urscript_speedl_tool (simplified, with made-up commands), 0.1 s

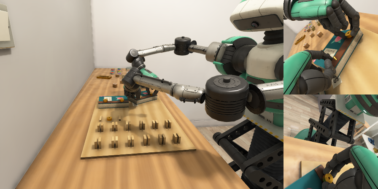R 64 281 864, 6 100 -4, 92 -7 -39, 12, tips 14 32 124, 24 58 125, 6 60 125, -10 43 56, -22 42 51. L -23 304 766, -1 97 26, 4 26 -97, 0, tips 33 -78 95, 29 -105 123, 5 -40 64, -10 -37 58, -22 -38 54. Base. Camera 330, 1 32 95, 100 -3 0

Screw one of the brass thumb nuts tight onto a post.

right: speedl(in_tool([0.000, 0.000, 0.000, 0.00, 0.00, 0.00]), a=5)
right: rq_move(255)
right: set_thumb([0.000, 0.000, 0.000])
right: set_index([0.000, 0.000, 0.000])
right: set_middle([0.000, 0.000, 0.000])
right: set_ring([0.000, 0.000, 0.000])
right: set_little([0.000, 0.000, 0.000])
left: speedl(in_tool([0.000, 0.000, 0.000, 0.00, 0.00, 0.00]), a=5)
left: rq_move(255)
left: set_thumb([0.000, 0.000, 0.000])
left: set_index([-0.006, -0.014, -0.007])
left: set_middle([0.000, 0.000, 0.000])
left: set_ring([0.000, 0.000, 0.000])
left: set_little([0.000, 0.000, 0.000])
set_base([0.000, 0.000, 0.00])
